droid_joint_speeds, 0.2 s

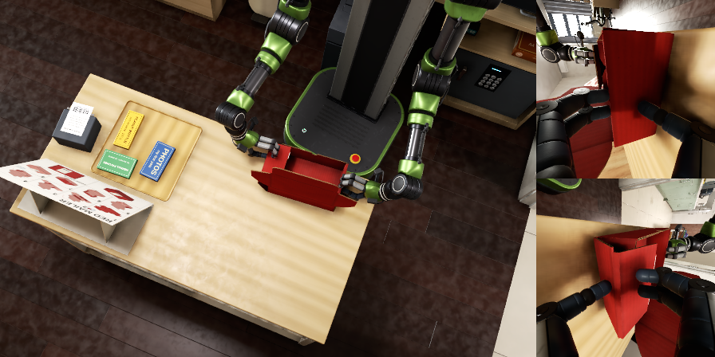R joints 2 16 68 18 -83 -108, 537 -85 838, -14 83 -54, -21 51 83, 30, tips 0 -26 128, 12 21 129, -12 22 129. L joints 19 4 73 34 -77 -105, 507 161 825, 25 -92 -30, 3 32 -95, 32, tips 0 24 129, 12 -27 131, -12 -25 131. Torso joints 703. Base. Camera 1128 227 2548, -28 -16 -95, -52 85 1

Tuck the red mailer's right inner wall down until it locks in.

[-0.11, -0.05, 0.13, 0.00, -0.04, 0.13, 0.89, 0.000, 0.015, -0.008, 0.000, -0.009, -0.004, 0.000, -0.012, -0.004, 0.00, 0.00, 0.00, 0.00, 0.00, 0.00, 0.77, 0.000, 0.000, 0.000, 0.000, 0.010, 0.003, 0.000, 0.000, 0.000, -0.001, 0.000, 0.000, 0.00]
